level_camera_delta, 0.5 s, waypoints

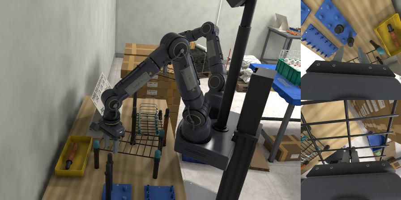R 157 655 1729, 0 100 0, 47 0 88, 6. L -110 665 842, 0 100 0, -73 0 69, 44. Base. Camera 910, 4 45 89, 100 -8 0

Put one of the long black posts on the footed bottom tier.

R500498500500500500494 L496550493500500500501 B500500500
